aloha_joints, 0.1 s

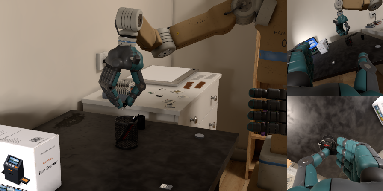R joints 29 61 87 56 -107 50, 531 -556 916, 13 -8 -99, 68 -72 14, 23, tips 0 -32 180, 43 16 183, 14 16 183, -14 16 183, -43 16 183. L joints 42 4 63 91 -78 -11, 626 -89 951, 4 -100 -7, -92 -1 -39, 156, tips 0 97 180, 43 -93 183, 14 -93 183, -14 -93 183, -43 -93 183. Torso joints 450. Camera 1678 13 1282, -89 -38 -27, -39 92 0
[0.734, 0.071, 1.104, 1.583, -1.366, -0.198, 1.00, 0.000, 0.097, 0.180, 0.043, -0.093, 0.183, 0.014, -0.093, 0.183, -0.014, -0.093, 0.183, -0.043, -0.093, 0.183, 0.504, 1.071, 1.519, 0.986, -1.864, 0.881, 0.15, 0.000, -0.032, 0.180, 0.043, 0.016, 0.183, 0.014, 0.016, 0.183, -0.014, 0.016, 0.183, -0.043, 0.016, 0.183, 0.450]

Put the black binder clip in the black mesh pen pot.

[0.734, 0.071, 1.103, 1.582, -1.365, -0.198, 1.00, 0.000, 0.097, 0.180, 0.043, -0.093, 0.183, 0.014, -0.093, 0.183, -0.014, -0.093, 0.183, -0.043, -0.093, 0.183, 0.430, 1.109, 1.567, 1.039, -1.819, 0.820, 0.05, 0.000, -0.014, 0.174, 0.043, 0.008, 0.181, 0.014, 0.008, 0.181, -0.014, 0.009, 0.181, -0.043, 0.009, 0.181, 0.450]
